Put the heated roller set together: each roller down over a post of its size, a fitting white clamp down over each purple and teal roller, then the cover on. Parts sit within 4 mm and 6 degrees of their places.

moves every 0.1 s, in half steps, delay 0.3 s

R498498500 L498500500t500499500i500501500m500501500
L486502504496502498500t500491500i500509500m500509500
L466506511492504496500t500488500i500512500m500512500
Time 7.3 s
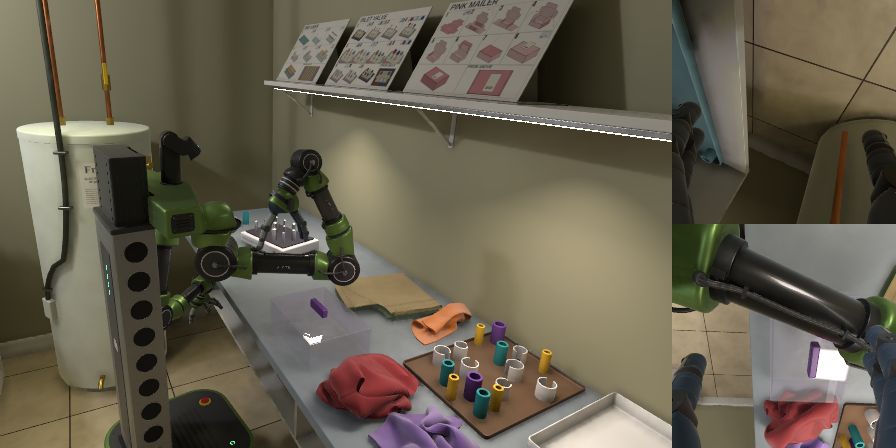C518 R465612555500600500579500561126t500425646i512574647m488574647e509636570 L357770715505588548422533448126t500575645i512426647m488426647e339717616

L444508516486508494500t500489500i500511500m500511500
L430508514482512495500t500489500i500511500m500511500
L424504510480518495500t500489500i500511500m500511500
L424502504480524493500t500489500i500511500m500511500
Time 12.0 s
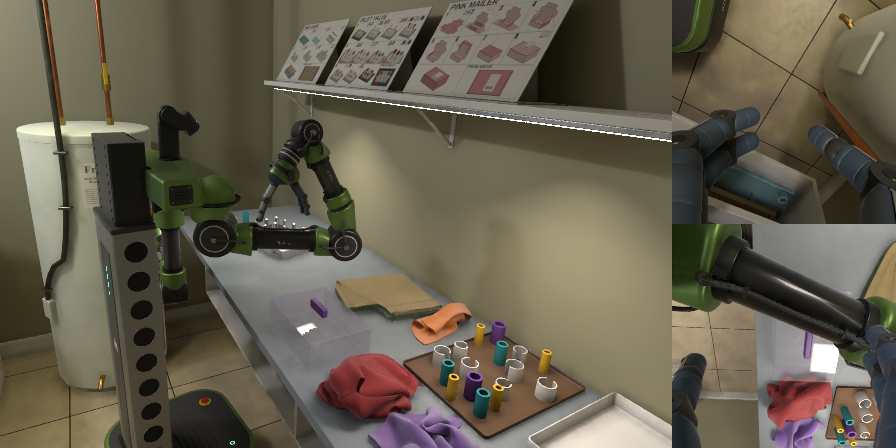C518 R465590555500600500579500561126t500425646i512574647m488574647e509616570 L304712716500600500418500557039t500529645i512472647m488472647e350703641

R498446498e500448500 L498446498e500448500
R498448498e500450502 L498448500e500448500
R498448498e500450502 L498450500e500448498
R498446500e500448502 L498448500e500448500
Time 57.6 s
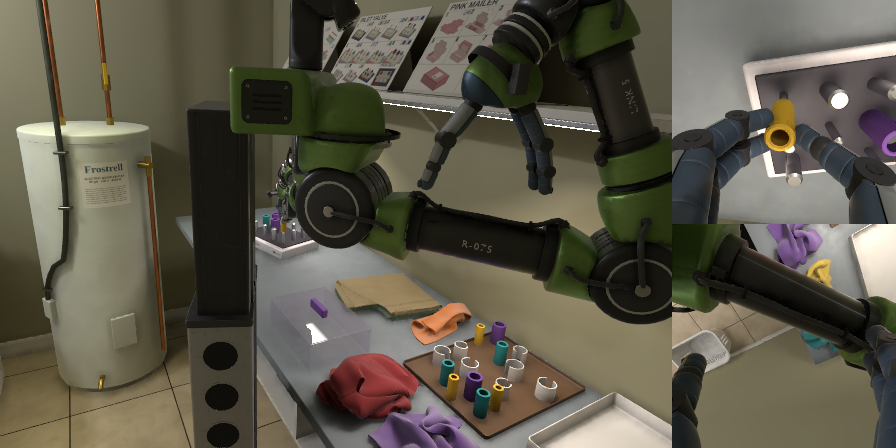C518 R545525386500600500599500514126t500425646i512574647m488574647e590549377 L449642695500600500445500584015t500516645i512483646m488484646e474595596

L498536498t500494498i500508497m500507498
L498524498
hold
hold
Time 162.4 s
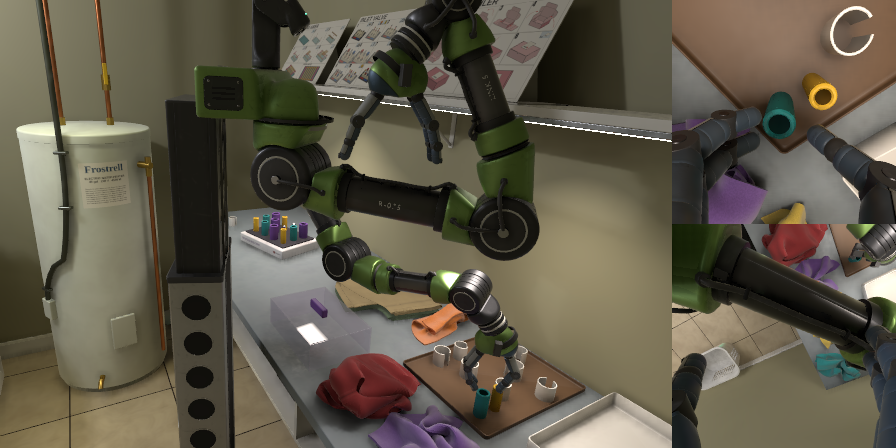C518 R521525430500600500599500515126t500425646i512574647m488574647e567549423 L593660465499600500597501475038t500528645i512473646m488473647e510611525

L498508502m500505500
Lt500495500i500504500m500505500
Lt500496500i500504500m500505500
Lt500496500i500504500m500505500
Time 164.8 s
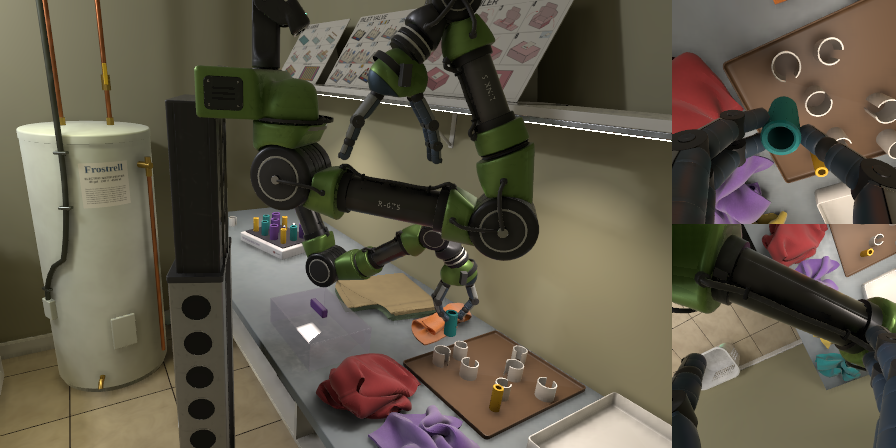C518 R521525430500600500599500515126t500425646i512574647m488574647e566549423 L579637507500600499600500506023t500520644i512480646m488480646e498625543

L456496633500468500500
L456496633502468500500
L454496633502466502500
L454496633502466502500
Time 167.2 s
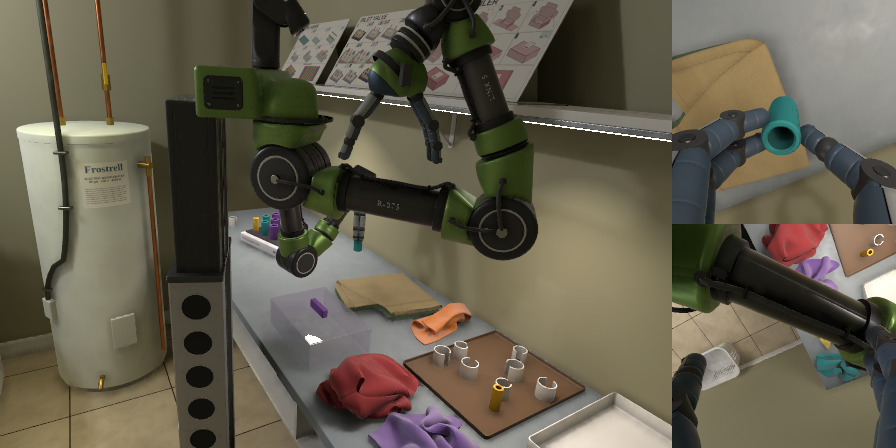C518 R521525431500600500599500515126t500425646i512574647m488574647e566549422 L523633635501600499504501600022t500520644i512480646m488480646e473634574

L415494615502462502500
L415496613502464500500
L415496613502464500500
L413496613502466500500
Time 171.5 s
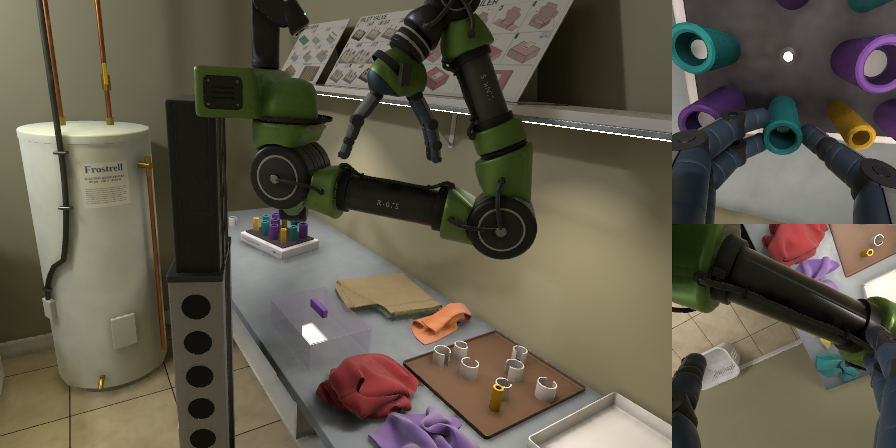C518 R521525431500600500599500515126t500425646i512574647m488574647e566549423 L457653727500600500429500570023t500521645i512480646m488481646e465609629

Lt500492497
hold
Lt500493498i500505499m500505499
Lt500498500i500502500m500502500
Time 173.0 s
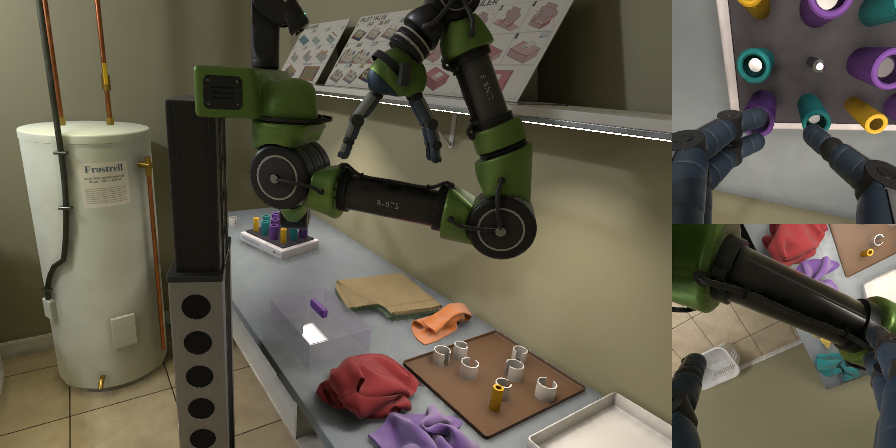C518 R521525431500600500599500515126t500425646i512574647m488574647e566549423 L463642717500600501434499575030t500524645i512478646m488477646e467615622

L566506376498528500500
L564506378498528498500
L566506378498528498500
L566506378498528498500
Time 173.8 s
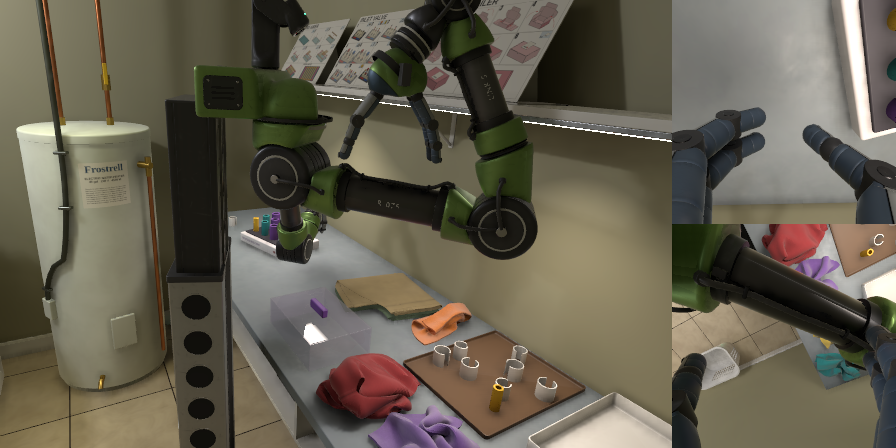C518 R521525431500600500599500515126t500425646i512574647m488574647e566549423 L487644675500600501463499593030t500524645i512477646m488477646e470631588

L566506378498528498500
L566508378498526498500
L566508378498528500500
L564508380498528500500
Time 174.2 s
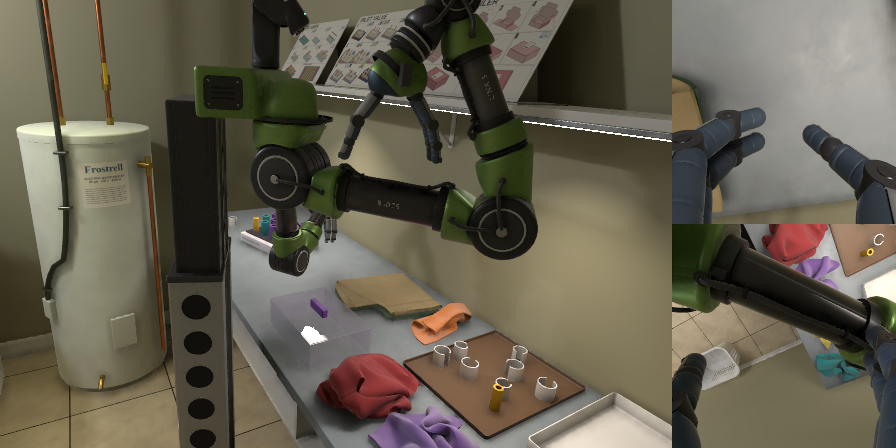C518 R521525431500600500599500515126t500425646i512574647m488574647e566549423 L498645654500600501478499598030t500524645i512477646m488477646e467634572

L564506380498528500500
L564508380498526498500
L566508380498526498500
L566508380498528498500
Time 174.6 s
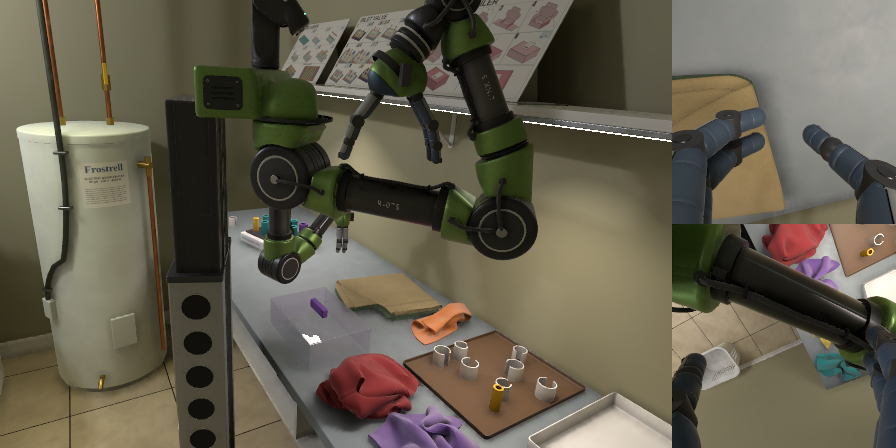C518 R521525431500600500599500515126t500425646i512574647m488574647e566549423 L510646634500600501494499600030t500524645i512477646m488477646e460635562

L566506378498528498500
L566506380498528498500
L566508378498526498500
L566508380498526500500
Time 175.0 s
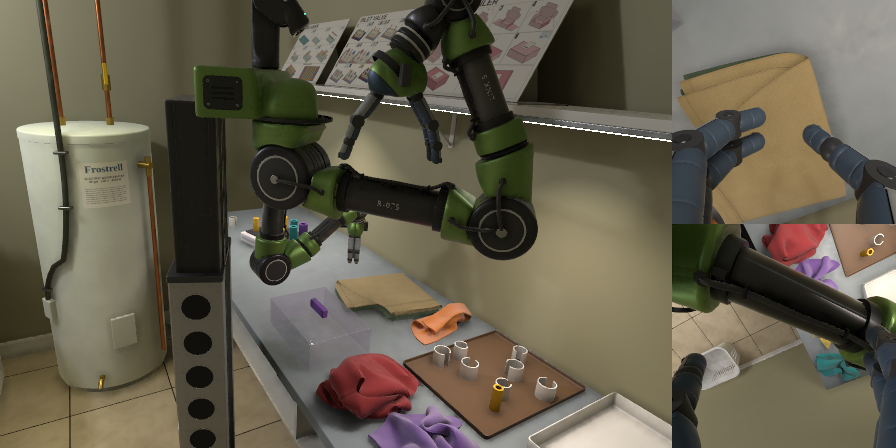C518 R521525431500600500599500515126t500425646i512574647m488574647e566549423 L522648613500600501510499600030t500524645i512477646m488477646e454634560

L566508378498528500500
L568506380498528500500
L568506380498528498500
L568506380496528498500
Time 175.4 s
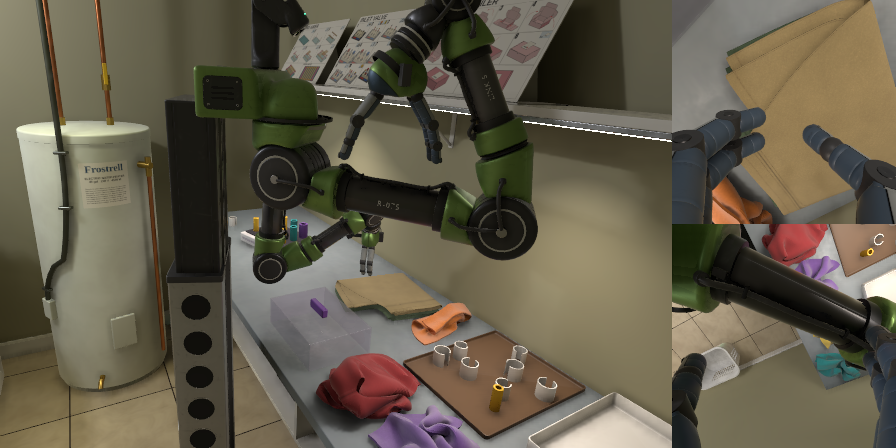C518 R521525431500600500599500515126t500425646i512574647m488574647e566549423 L533649592500600501526499597030t500524645i512477646m488477646e454634563

L566506378496528498500
L566506378498528500500
L566506378498526500500
L566506378498526500500
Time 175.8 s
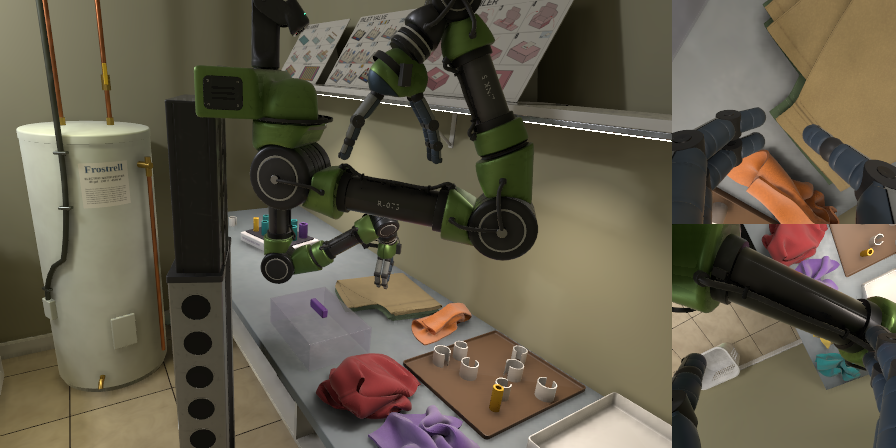C518 R521525431500600500599500515126t500425646i512574647m488574647e566549423 L545650572500600501541499591030t500524645i512477646m488477646e462635565

L566506378498528498500
L568506378498528498500
L566506380498528498500
L566504380498526500500
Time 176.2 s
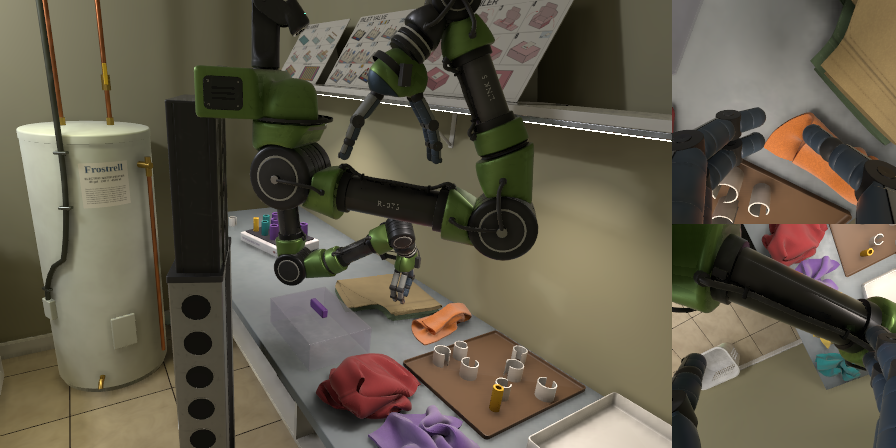C518 R521525430500600500599500515126t500425646i512574647m488574647e566549423 L557651551499600501555500583030t500524645i512477646m488477646e474634560

L566504380498528500500
L566504380498528498500
L566506380498528498500
L565506382498526498500
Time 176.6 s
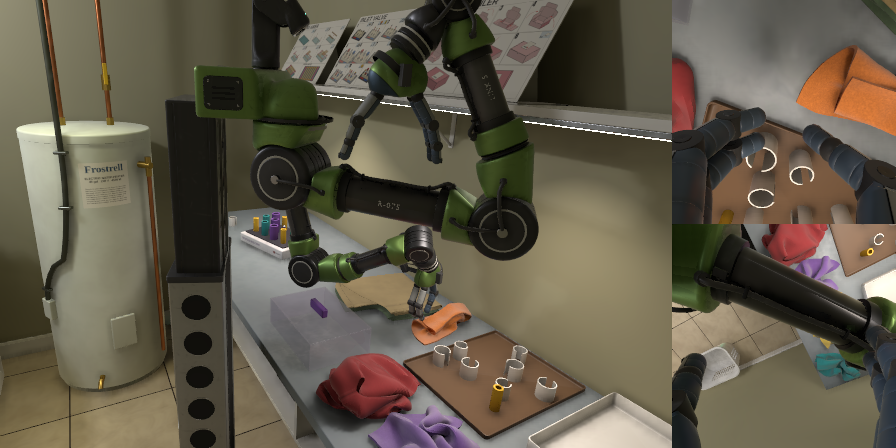C518 R521525430500600500599500515126t500425646i512574647m488574647e566549423 L569652530500600500568500573030t500524645i512477646m488477646e486631552

L564504380498528498500
L564504380498528498500
L566506380498528498500
L567508382498526498500
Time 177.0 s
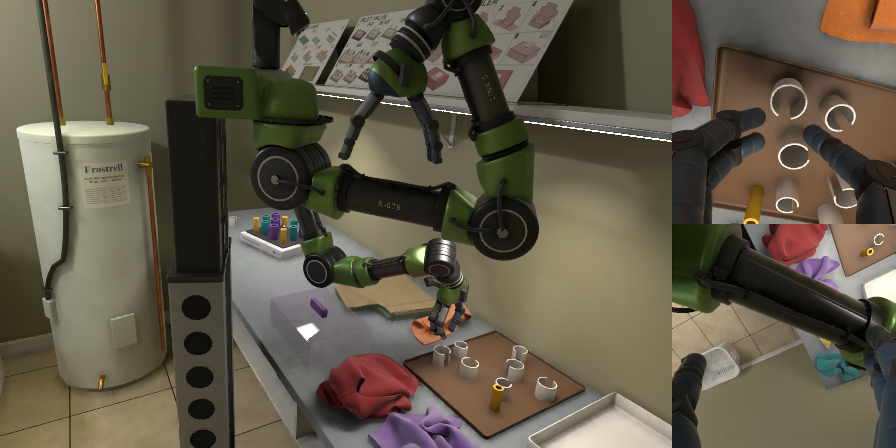C518 R521525430500600500599500515126t500425646i512574647m488574647e566549423 L581654509499600500579500561030t500524645i512477646m488477646e497625542

L565508384498522498500
L559506390498520498500
L547504411498516498500
L534504437498512498500
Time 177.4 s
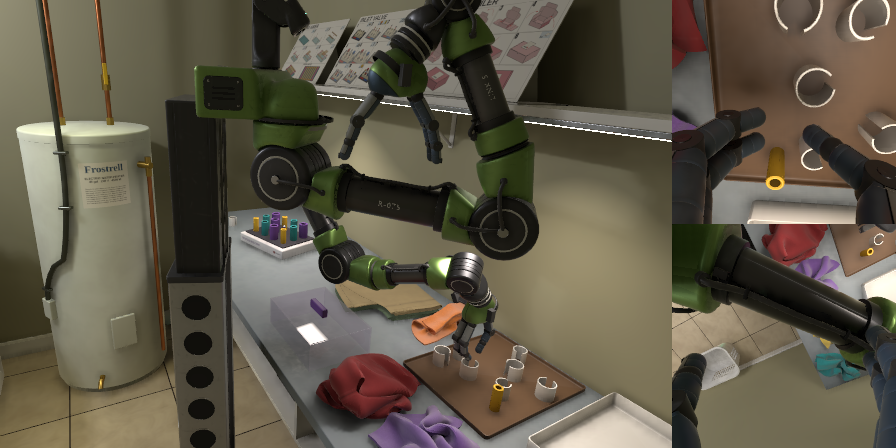C518 R521525430500600500599500515126t500425646i512574647m488574647e566549423 L592655488499600500588500547030t500524645i512477646m488477646e508615530

L519502467
L508500488
hold
hold
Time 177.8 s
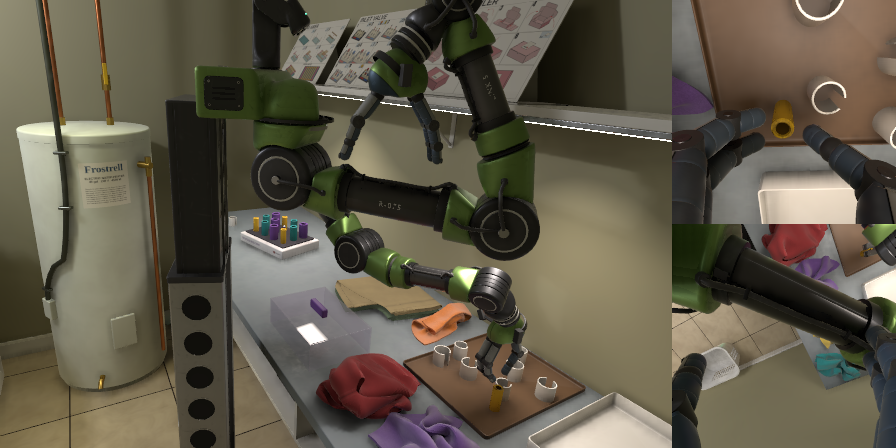C518 R521525430500600500599500515126t500425646i512574647m488574647e567549423 L602656472499600500593500538030t500524645i512477646m488477646e518602519

hold
hold
hold
hold
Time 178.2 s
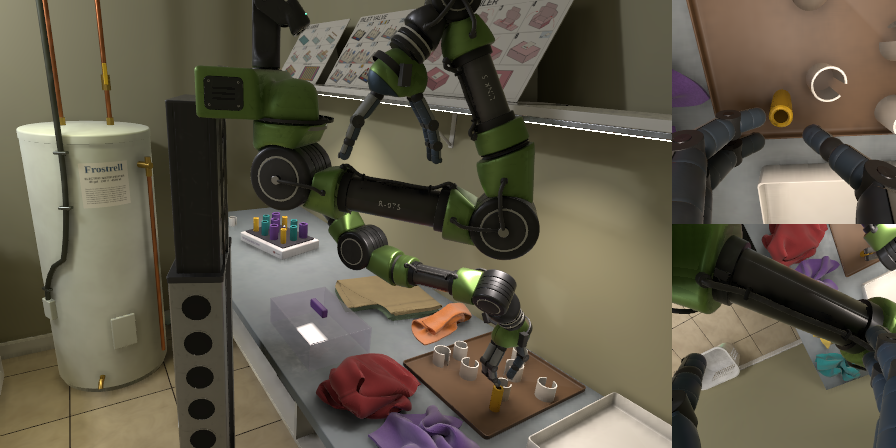C518 R521525431500600500599500515126t500425646i512574647m488574647e567549423 L603657470500600500593500537030t500524645i512477646m488477646e519600518

L498498504
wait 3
L494514504
L492530504
L490542504
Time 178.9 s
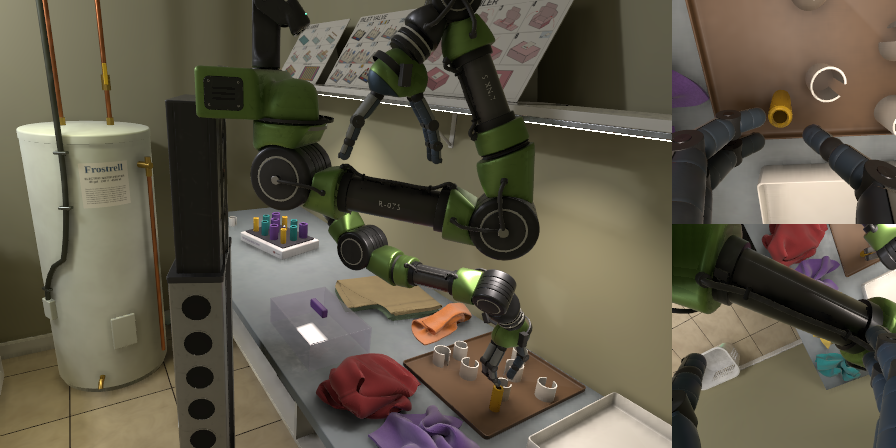C518 R521525430500600500599500515126t500425646i512574647m488574647e567549423 L603657470500600500593500537030t500524645i512477646m488477646e519600518

L494542502500500500500
L496532500
L498520500t500496500i500503500m500504500
Li500504500
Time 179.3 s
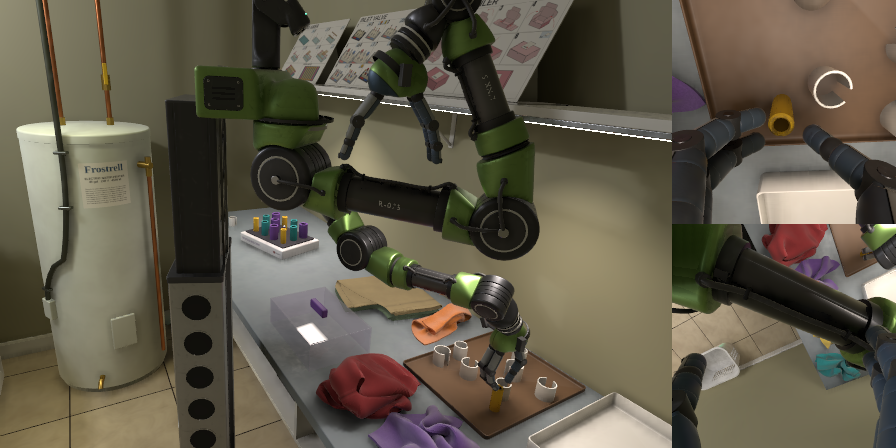C518 R521525430500600500599500515126t500425646i512574647m488574647e567549423 L602661470500600500593500537030t500524645i512477646m488477646e518600519

L496502502t500496500m500505500
Lt500496500i500504500m500505500
Lt500496500i500504500m500505500
Lt500496500i500504500
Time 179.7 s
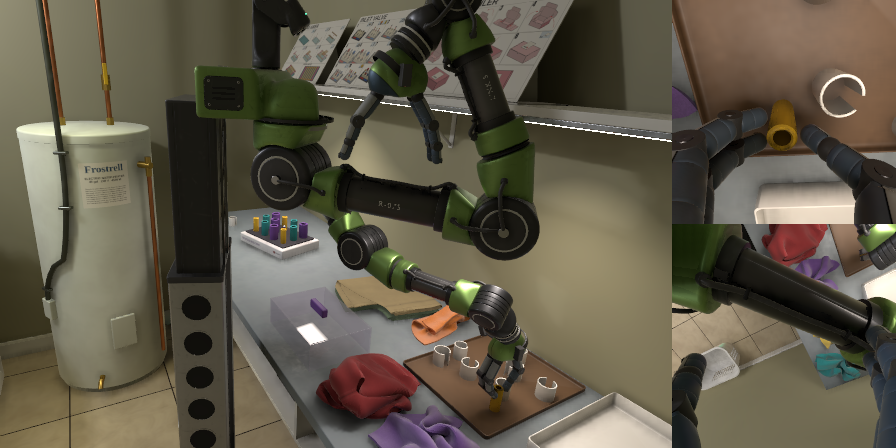C518 R521525430500600500599500515126t500425646i512574647m488574647e567549423 L602666470500600500593500537025t500521645i512479646m488480646e519600518

Lt500499500i500499500m500501500
Lt500497499i500501500m500503499
L498496502t500494498i500503499m500506498
L498480504t500493497i500505498m500507497
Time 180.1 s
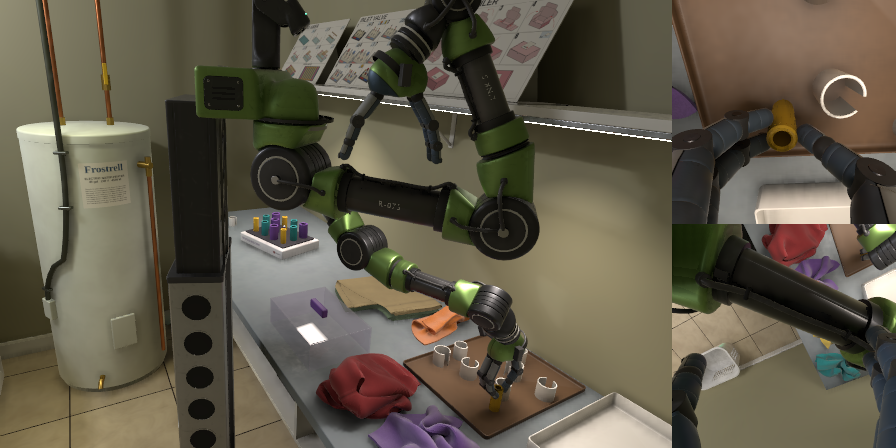C518 R521525430500600500599500515126t500425646i512574647m488574647e567549423 L602666470500600500593500537017t500518646i512483646m488483647e519600518

L496460506t500492497i500505498m500508497
L491426518t500494498i500504499m500507498
L485402532i500503499
L476392559500498500500
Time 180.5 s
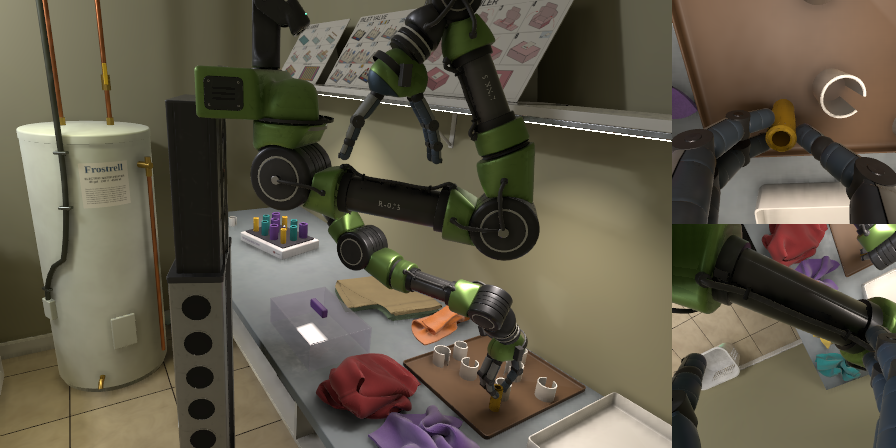C518 R521525430500600500599500515126t500425646i512574647m488574647e567549423 L602665470500600500593500537016t500517645i512484646m488484647e519600518

L466400581500494500500t500493498i500504499m500508498
L455420603500486502500i500505499m500508497
L449438616502480502500t500492497m500509497
L448460626502478502500
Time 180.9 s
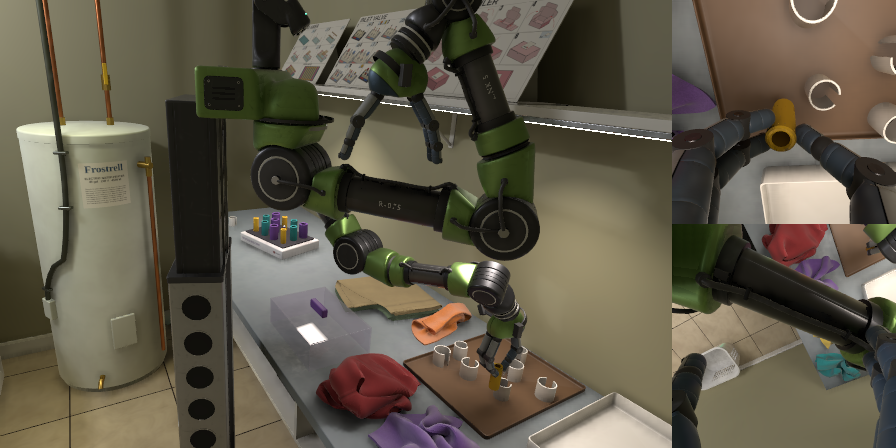C518 R521525430500600500599500515126t500425646i512574647m488574647e567549423 L600651475500600500593500537015t500516645i512484646m488484647e516605522

L446474628502480502500
L446486632502480502500
L444492632502482502500
L444496634502480502500
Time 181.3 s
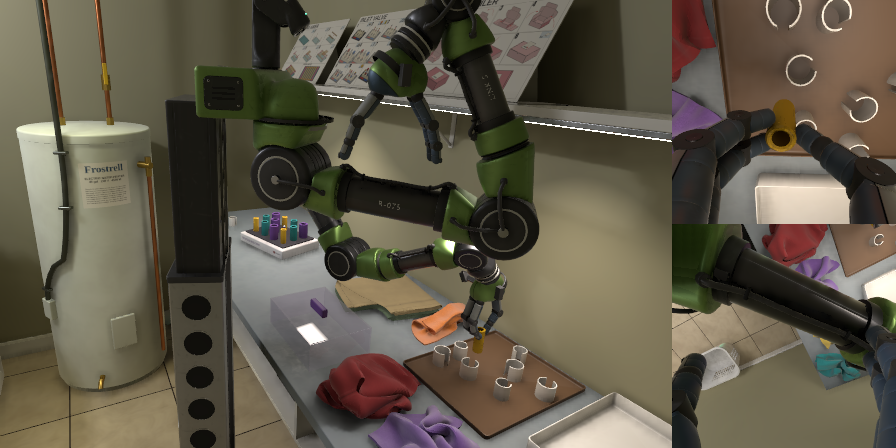C518 R521525430500600500599500515126t500425646i512574647m488574647e567549423 L593639493501600499589500546015t500516645i512484646m488484647e510614531

L444496634500482502500
L444496634500480500500
L444498632502480500500
L442498632502480500500
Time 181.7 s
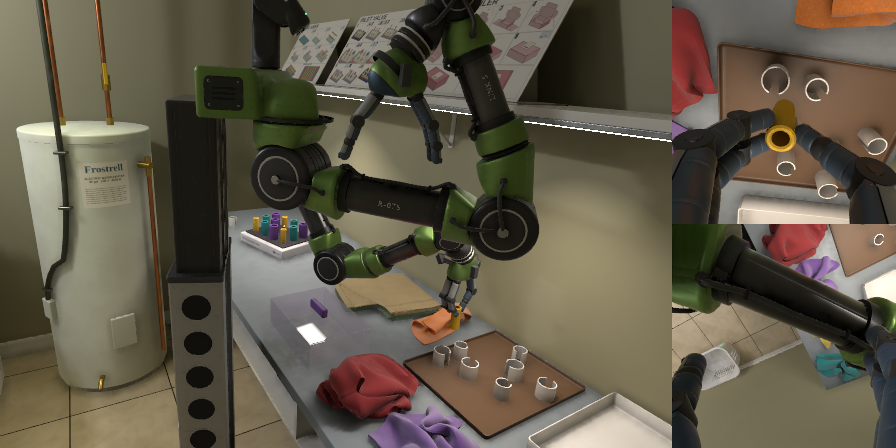C518 R521525430500600500599500515126t500425646i512574647m488574647e566549423 L583637515500600500583500555015t500516645i512484646m488484647e502623542

L442496632502480502500
L442496632502478502500
L442496632502478502500
L442496630502476500500
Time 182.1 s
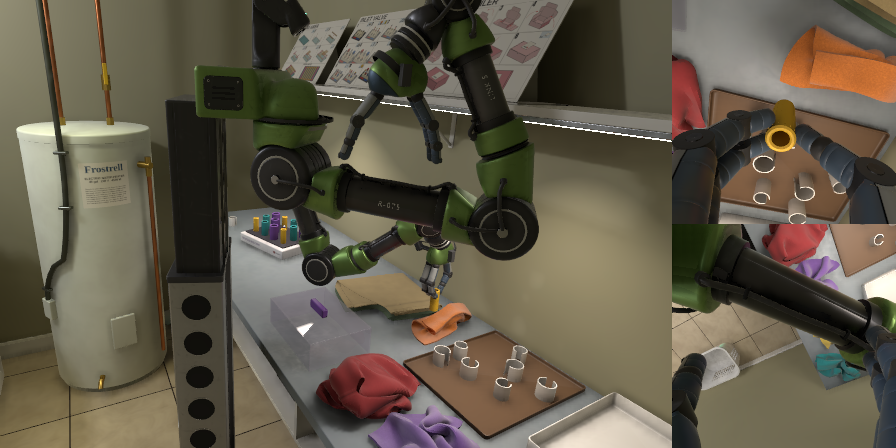C518 R521525430500600500599500515126t500425646i512574647m488574647e566549422 L574637538501600499576500565015t500516645i512484646m488484647e493629552

L442496630500476500500
L440496630500474500500
L438496628502472502500
L436494628502470502500
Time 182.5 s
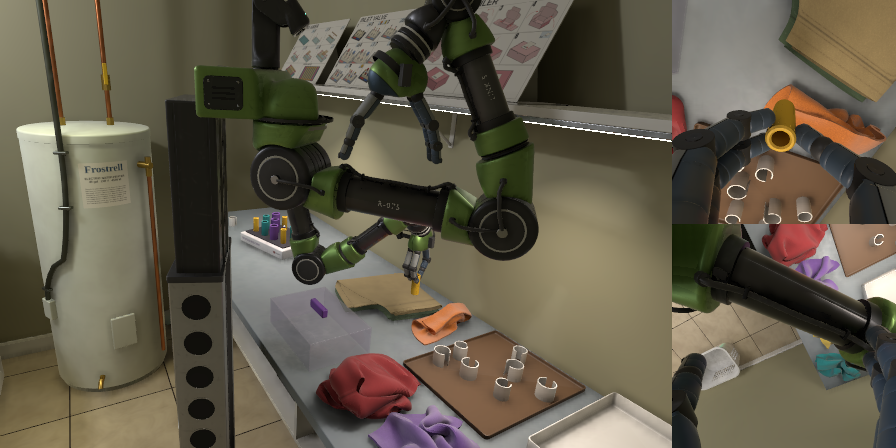C518 R521525430500600500599500515126t500425646i512574647m488574647e566549422 L564636560500600500567500574015t500516645i512484646m488484647e484632560

L436494626502468500500
L434494626502466500500
L430494624502466500500
L428494622502466502500
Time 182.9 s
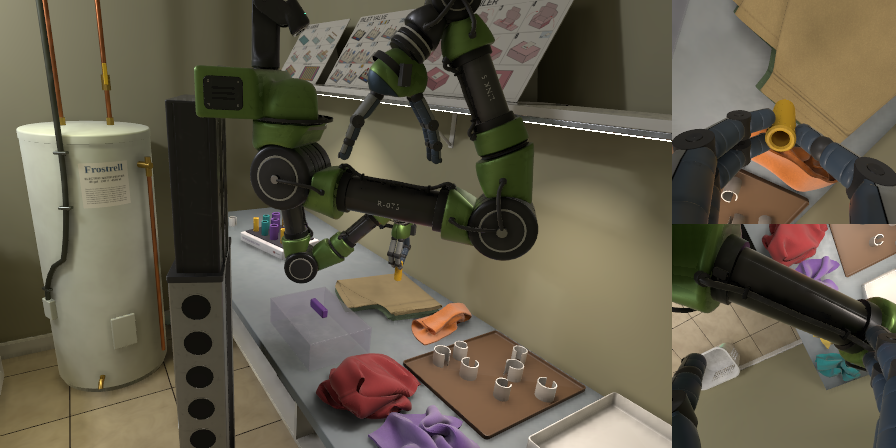C518 R521525431500600500599500515126t500425646i512574647m488574647e566549422 L554635582500600499555501584015t500516645i512484646m488484647e477634565

L424494620502466502500
L421494618502466502500
L417494616502466500500
L415494615502466500500
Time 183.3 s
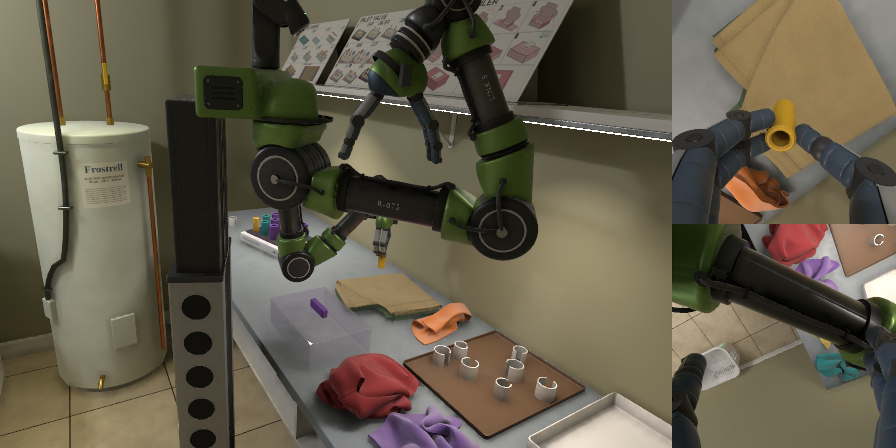C518 R521525431500600500599500515126t500425646i512574647m488574647e566549422 L542634603500600499537501593015t500516645i512484646m488484647e472634568

L411494613502466500500
L411494611502468502500
L409494611502468502500
L407494609502470502500
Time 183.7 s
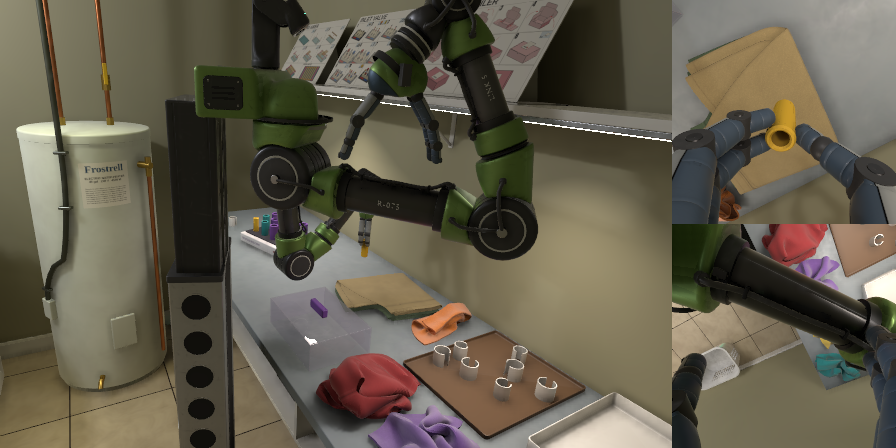C518 R521525431500600500599500515126t500425646i512574647m488574647e566549422 L528633623500600499517501598015t500516645i512484646m488484647e471634570

L405494609502470500500
L405494607502472500500
L405494607502472502500
L405496607502474502500
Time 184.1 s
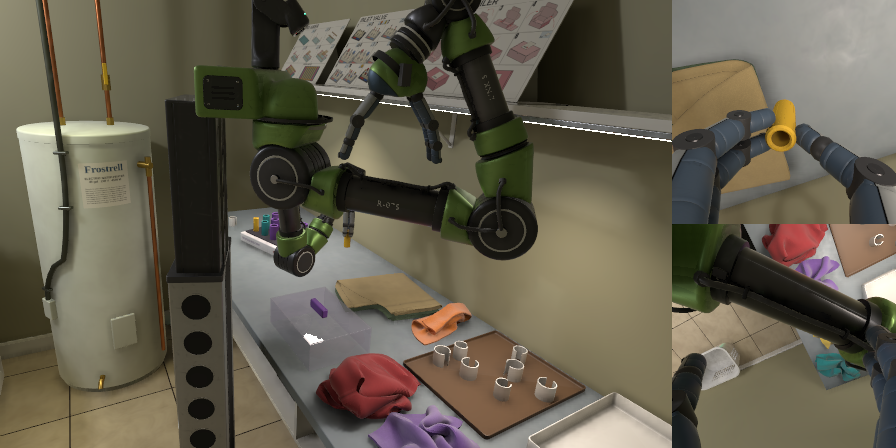C518 R521525431500600500599500515126t500425646i512574647m488574647e566549422 L513632641500600499498501600015t500516645i512484646m488484647e471634575

L403496607502474502500t500493498i500506498
L403496607502476500500
L403494605502476500500
L403494605502476500500
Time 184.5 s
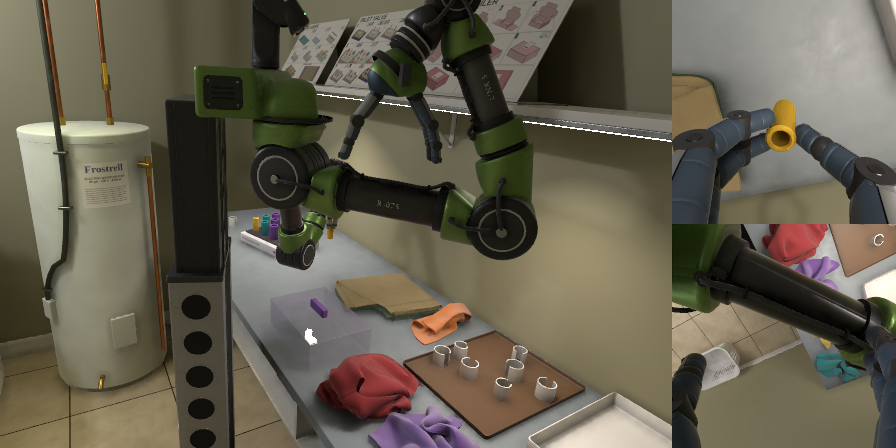C518 R521525431500600500599500515126t500425646i512574647m488574647e566549422 L497631659500600499482501598015t500516645i512484646m488484647e471632584

L403496605502476502500
L403498605502476502500
L405502607502476502500
L407506609502478500500
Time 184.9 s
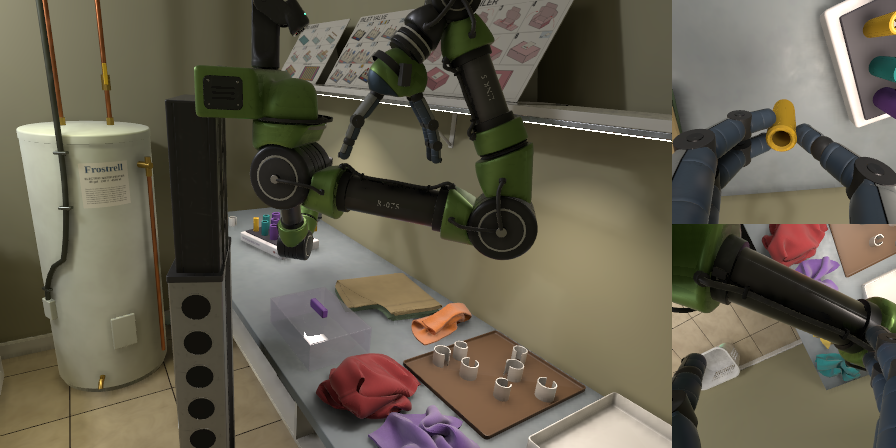C518 R521525431500600500599500515126t500425646i512574647m488574647e566549422 L480631677501600500468501595015t500517645i512485646m488484647e470629596

L411512609502484500500
L417518608502490500500
L423522604
L439520586
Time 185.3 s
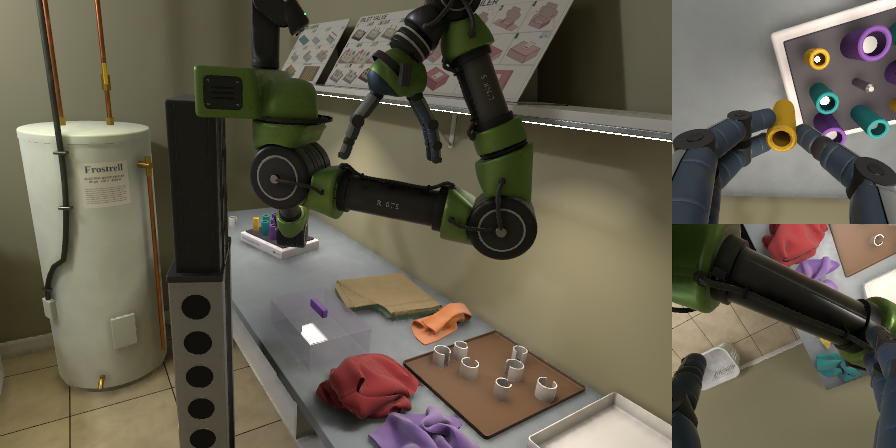C518 R521525431500600500599500515126t500425646i512574647m488574647e566549423 L464631695500600499455501589015t500517645i512485646m488484647e466624609

L458516563
L477508535
hold
Lt500495499i500502499m500507498
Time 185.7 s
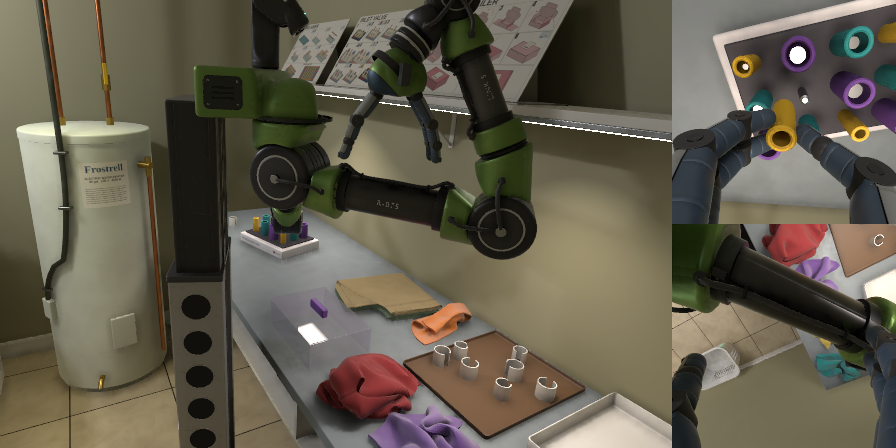C518 R521525431500600500599500515126t500425646i512574647m488574647e566549423 L450635713500600499451501587015t500517645i512485646m488484647e461616620

hold
hold
hold
hold
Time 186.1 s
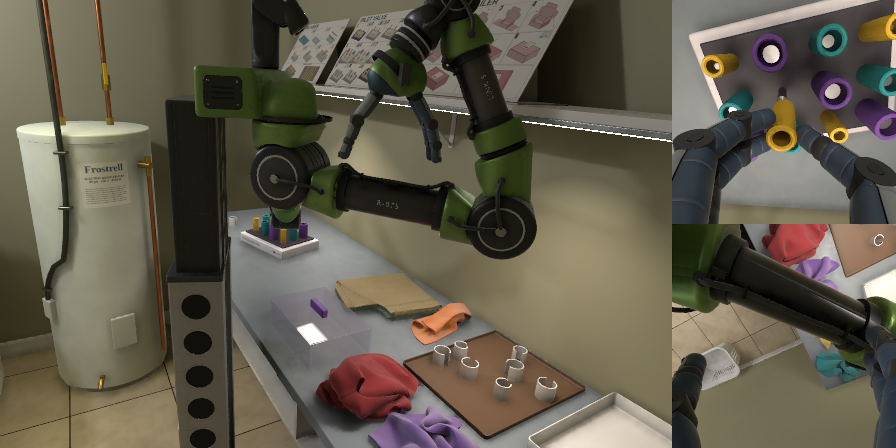C518 R521525431500600500599500515126t500425646i512574647m488574647e566549423 L447636717500600500451500587015t500517645i512485646m488484647e460614623

hold
L498498496
hold
hold
hold
